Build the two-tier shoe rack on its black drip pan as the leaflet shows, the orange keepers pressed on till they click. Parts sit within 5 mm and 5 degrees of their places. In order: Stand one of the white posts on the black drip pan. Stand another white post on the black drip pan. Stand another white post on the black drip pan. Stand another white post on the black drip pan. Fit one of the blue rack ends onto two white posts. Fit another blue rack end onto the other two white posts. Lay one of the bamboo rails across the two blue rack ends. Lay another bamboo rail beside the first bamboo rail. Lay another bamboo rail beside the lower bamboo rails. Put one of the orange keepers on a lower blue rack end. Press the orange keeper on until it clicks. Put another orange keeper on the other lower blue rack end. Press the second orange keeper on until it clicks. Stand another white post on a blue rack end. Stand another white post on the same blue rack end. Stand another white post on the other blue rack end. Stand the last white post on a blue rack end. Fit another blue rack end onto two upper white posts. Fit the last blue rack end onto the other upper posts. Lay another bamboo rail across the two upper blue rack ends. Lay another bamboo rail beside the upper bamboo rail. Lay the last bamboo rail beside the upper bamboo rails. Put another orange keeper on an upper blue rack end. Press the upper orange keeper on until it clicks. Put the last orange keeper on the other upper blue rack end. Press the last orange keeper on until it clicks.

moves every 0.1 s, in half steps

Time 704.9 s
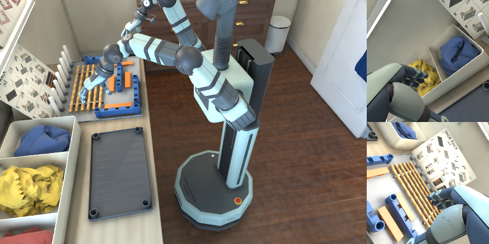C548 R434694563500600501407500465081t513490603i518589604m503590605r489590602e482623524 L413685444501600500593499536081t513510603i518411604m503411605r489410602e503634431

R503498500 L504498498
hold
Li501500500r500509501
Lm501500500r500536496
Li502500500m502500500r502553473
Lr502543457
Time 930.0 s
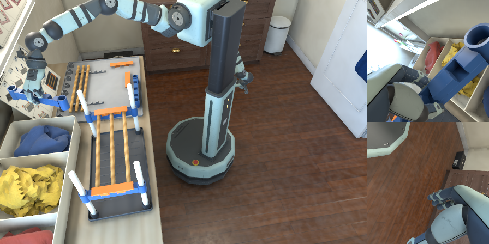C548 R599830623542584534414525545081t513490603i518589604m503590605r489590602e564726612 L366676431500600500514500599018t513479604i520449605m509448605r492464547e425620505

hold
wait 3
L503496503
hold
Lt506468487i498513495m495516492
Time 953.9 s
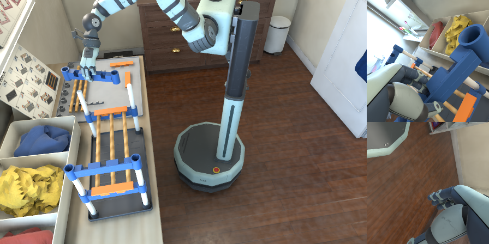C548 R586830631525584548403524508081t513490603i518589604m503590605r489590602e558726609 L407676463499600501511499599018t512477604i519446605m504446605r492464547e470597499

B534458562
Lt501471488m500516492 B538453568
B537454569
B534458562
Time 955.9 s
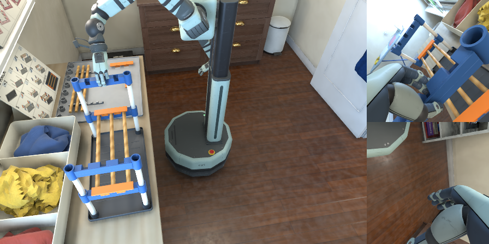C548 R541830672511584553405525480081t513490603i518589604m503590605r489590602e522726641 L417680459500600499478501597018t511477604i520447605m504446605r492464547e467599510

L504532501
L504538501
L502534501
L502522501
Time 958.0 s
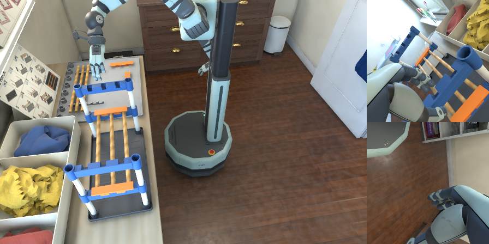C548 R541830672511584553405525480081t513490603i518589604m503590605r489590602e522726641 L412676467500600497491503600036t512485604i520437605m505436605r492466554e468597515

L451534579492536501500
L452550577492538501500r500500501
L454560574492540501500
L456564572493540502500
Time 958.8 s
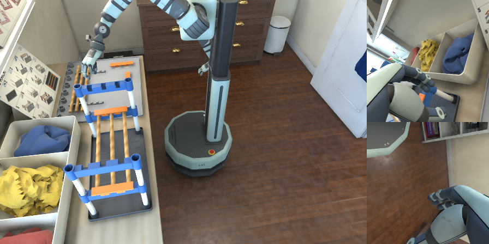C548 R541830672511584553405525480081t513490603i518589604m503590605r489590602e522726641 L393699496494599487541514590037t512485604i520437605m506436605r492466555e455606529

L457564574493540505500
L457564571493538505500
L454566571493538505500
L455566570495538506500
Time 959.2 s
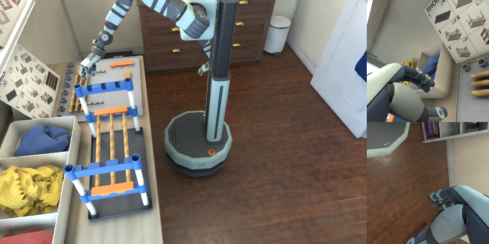C548 R541830672511584553405525480081t513490603i518589604m503590605r489590602e522726641 L382714512486598485566520572037t512485604i520437605m506436605r492466555e448616537

L455566570495540506500
L457564571494540508500e472564515
L457564571495538509500e473566504
L457564568496538507500e474570497
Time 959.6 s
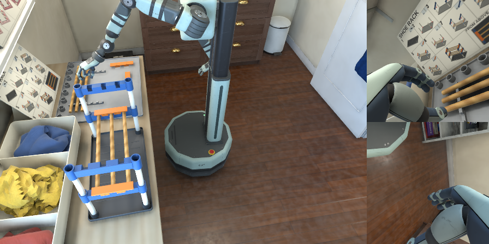C548 R541830672511584553405525480081t513490603i518589604m503590605r489590602e522726641 L373726526478597486581526553037t512485604i520437605m506436605r492466555e443629540

L455566567496538507500e478572498
L456566565496538507500e482576503
L459562565498538509500e484578500
L460556561498536509500e490574500
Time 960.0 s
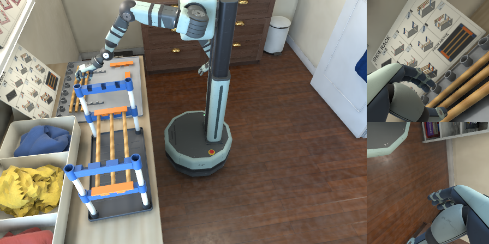C548 R541830672511584553405525480081t513490603i518589604m503590605r489590602e522726641 L364740540470595491591531528037t512485604i520437605m506436605r492466555e439645541

L470542545499528507500
L479530532499518504500
L492514516500510503500
hold
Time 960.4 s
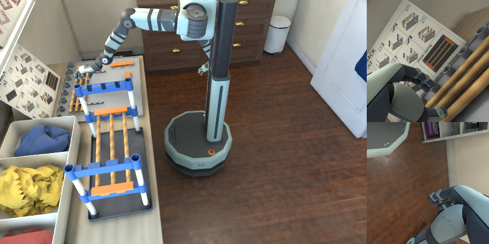C548 R541830672511584553405525479081t513490603i518589604m503590605r489590602e522727641 L358747547466594495593534514037t512485604i520437605m506436605r492466555e438654542

hold
L501498498
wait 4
L503498497
hold
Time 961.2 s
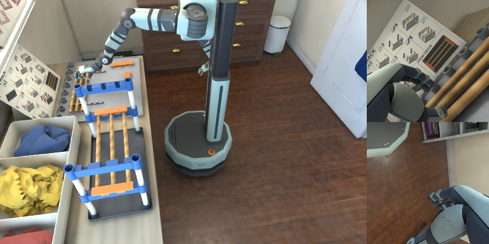C548 R541830672511584553405525479081t513490603i518589604m503590605r489590602e522727641 L358747547466594495593534514037t512485604i520437605m506436605r492466555e438654542

hold
L503498497
hold
hold
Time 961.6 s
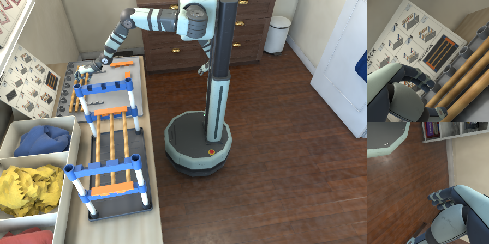C548 R541830672511584553405525480081t513490603i518589604m503590605r489590602e522727641 L358747547466594495593534514037t512485604i520437605m506436605r492466555e438654541

L503510500t500496500i500504500m500504500
L504524501500500497500t500495500i500505500m500506500
L504536501t500495500i500505500
L503536500t500496500i500504500m500504500
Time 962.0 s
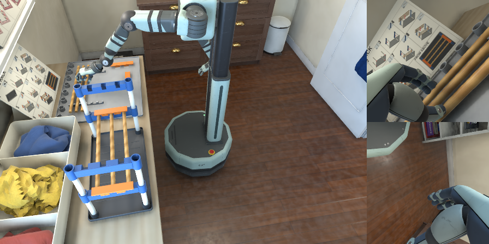C548 R541830672511584553405525480081t513490603i518589604m503590605r489590602e522727641 L359751547467594495593533514028t512481604i520441605m506441605r492466555e438658542

L504534498i500502500m500502500
L504528498t501488497i499506498m499507497r500500499
L503520500t500499500i500501500m500501500r500500501
L503514500i500499501r500500501
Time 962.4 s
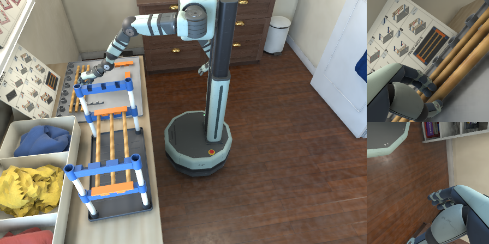C548 R541830672511584553405525479081t513490603i518589604m503590605r489590602e522727641 L359758547467594495593533514015t513474603i519446604m505446604r492466555e439664542

Li501497501m500497501
L501500498
hold
hold
Lt500498500i500502500m500501500
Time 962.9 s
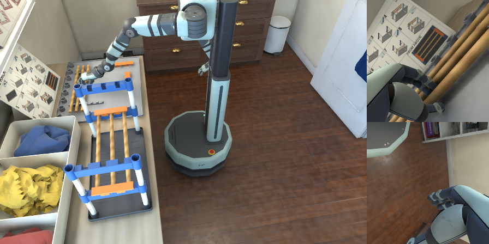C548 R541830672511584553405525480081t513490603i518589604m503590605r489590602e522727641 L359759547467594495593533514022t512478604i520443605m505443605r492466556e439665542

Lt500495500i500505500m500505500
Li500506500
Lt500496500i500506500m500505500
Lt500496500i499500500m500499500
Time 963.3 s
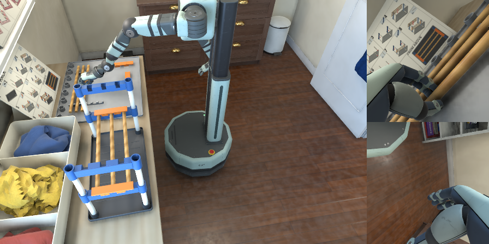C548 R541830672511584553405525480081t513490603i518589604m503590605r489590602e522727641 L359758547467594495593533514014t513474604i521447606m505447606r492466556e439665542

Lt500496500
Lt500497499i499505499m500503499r500500499
Lt501494498i499509498m500507498r500500498
Lt501490496i499511497m500509497r500500497
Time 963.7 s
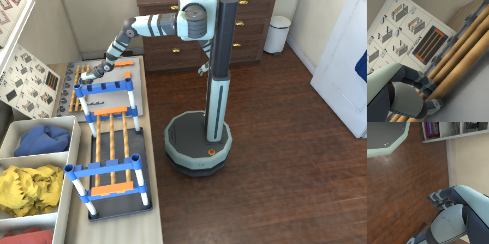C548 R541830672511584553405525480081t513490603i518589604m503590605r489590602e522727641 L359758547467594495593533514012t513472604i520448606m505448605r492466554e439665542

hold
Lr500500498
Lr500500498
Lr500500498
Lt501492498i499506498m499505498
Lt500497499i500502499m500502499r500500501
Lt500501500i500499500m500499500
hold
L503500500t500501500
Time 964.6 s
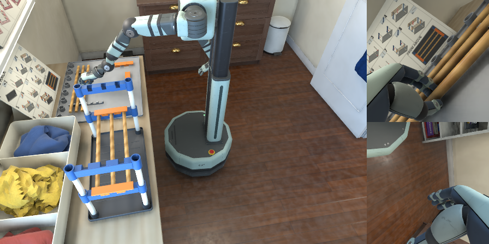C548 R541830672511584553405525480081t513490603i518589604m503590605r489590602e522727641 L359759547467594495593533514015t513473604i521446606m505446606r492466552e439665542

Lt500501500i500499500m500499500
Lt500503500i500497500m500497500
Lt500504500i500496499m500496499
Lt500503500
Lm500499500r500500501
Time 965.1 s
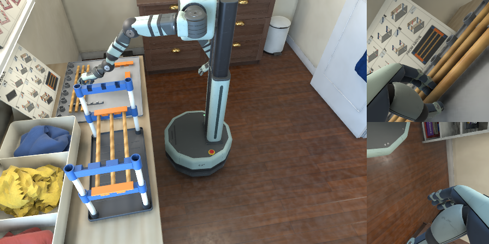C548 R541830672511584553405525479081t513490603i518589604m503590605r489590602e522727641 L359759547467594495593533514022t512477604i521442605m506442605r492466552e439666542

Lt500501500r500500502
Lt500501500i499500500r500500503
Li499501500
L501500498t500501500
hold
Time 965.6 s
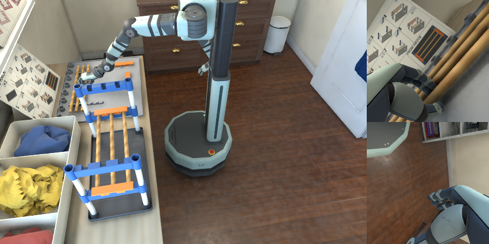C548 R541830672511584553405525480081t513490603i518589604m503590605r489590602e522727641 L359759547467594495593533514023t512478604i520443605m506442605r492466555e439666542

L501502498
hold
hold
hold
Lt500498500i500503500m500503500
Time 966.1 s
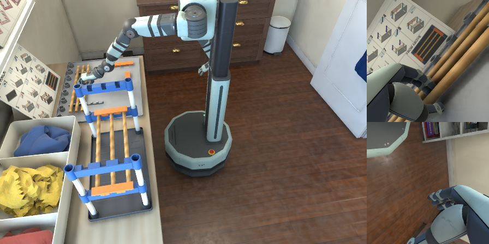C548 R541830672511584553405525480081t513490603i518589604m503590605r489590602e522727641 L359759547467594495593533514023t512478604i520443605m506443605r492466555e439666542

Lt500496500i500505500m500505500
L500498500m500505500
Lt500497501i500505500m500505500
L503500500t500497501i500499500m500499500
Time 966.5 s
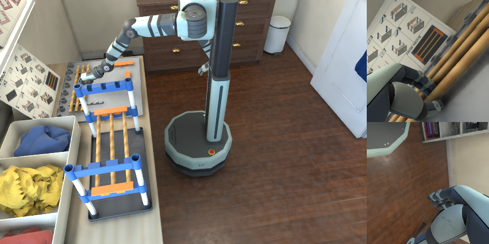C548 R541830672511584553405525480081t513490603i518589604m503590605r489590602e522727641 L358759547467594495593533514015t512474604i520447606m506447606r492466555e439666542

Lt500496500m500499500
Lt500501500i500499500
L501496498t500506500i500497500m500497500
L501494498t500507499m500497499
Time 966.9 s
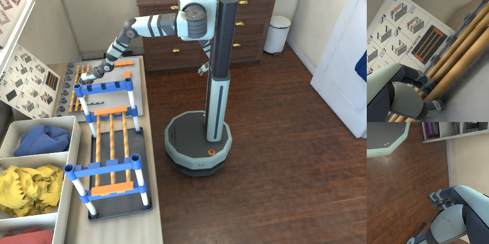C548 R541830672511584553405525480081t513490603i518589604m503590605r489590602e522727641 L359759547467594495593533514019t512476605i520444606m506444606r492466555e439666542

L501494498t500504500i500498500
L501492498t500501500m500499500
L501484498
L503474500
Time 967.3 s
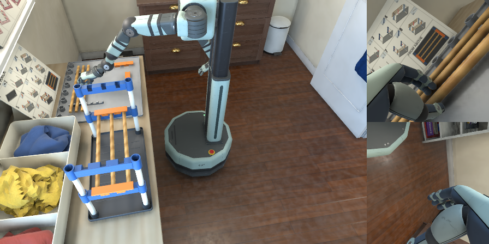C548 R541830672511584553405525480081t513490603i518589604m503590605r489590602e522727641 L359757547467594495593533514023t512479605i520443606m506443605r492466555e439665542

L503462500
L503456500
L504458498
L506470499499500502500
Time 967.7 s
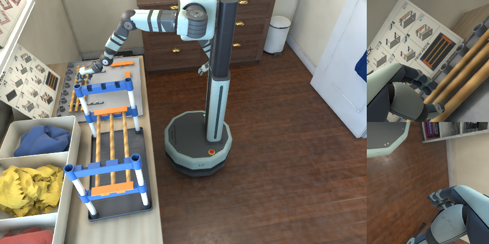C548 R541830672511584553405525480081t513490603i518589604m503590605r489590602e522727641 L359749547467594495593533514023t512478605i520443606m506443605r492466555e438656541

L503484500
L503494500
hold
hold
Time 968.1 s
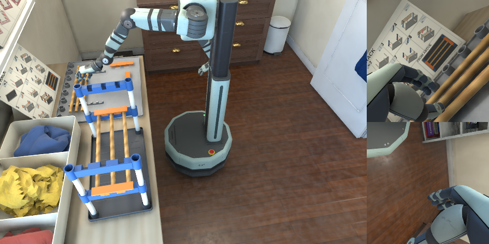C548 R541830672511584553405525479081t513490603i518589604m503590605r489590602e522727641 L359748547467594494593534514023t512478605i520443606m506443605r492466555e438654542

L501510498
L500524500503500500500
L500534500
L501534498
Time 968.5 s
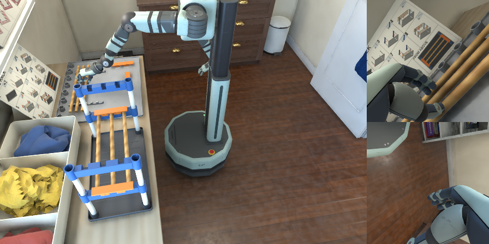C548 R541830672511584553405525479081t513490603i518589604m503590605r489590602e522727641 L359753548467594495593534515023t512478605i520443606m506443605r492466555e438659541

L504532498
L503528500
L503518500
L501512498
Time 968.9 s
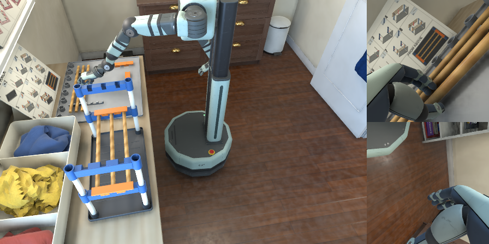C548 R541830672511584553405525479081t513490603i518589604m503590605r489590602e522727641 L359758548467594495593534514023t512478605i520443606m506443605r492466555e439665542

L501506498
hold
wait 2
Lt500496500i500504500m500504500
Lt500494500i500506500m500505500
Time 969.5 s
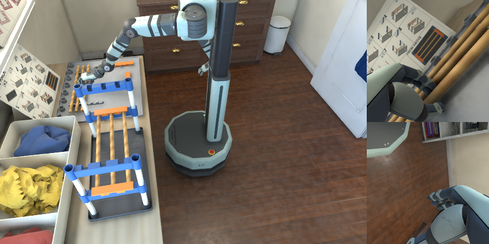C548 R541830672511584553405525480081t513490603i518589604m503590605r489590602e522727641 L359759548467594495593534514023t512478605i520443606m506443605r492466555e439666542

Lt500494500i500506500m500505500
Lt500495500i500501500
Lt500495500m500500499
Lt501496499i499505499m499503499
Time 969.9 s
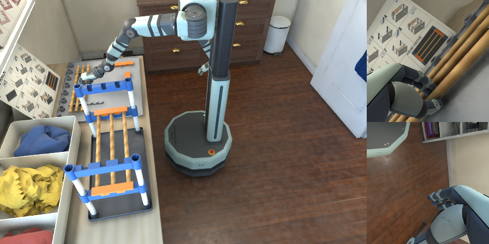C548 R541830672511584553405525480081t513490603i518589604m503590605r489590602e522727641 L359759548467594495593534514014t512472605i520446606m506446606r492466555e439666542

Lt501492497i499508498m499506498r500500498
Lt501488495i499510497m499508497
Lm500507497r500500497
hold
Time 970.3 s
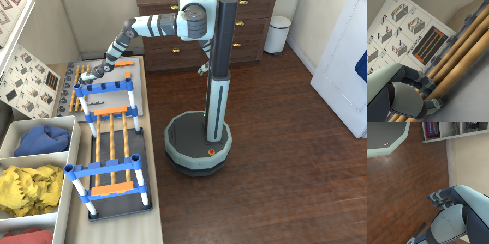C548 R541830672511584553405525480081t513490603i518589604m503590605r489590602e522727641 L359759547467594495593534514011t512472604i520448606m505448605r492466552e439666542

Lr500500498
Lr500500498
hold
L503486500r500500498
L503464500
L503440497r500500498
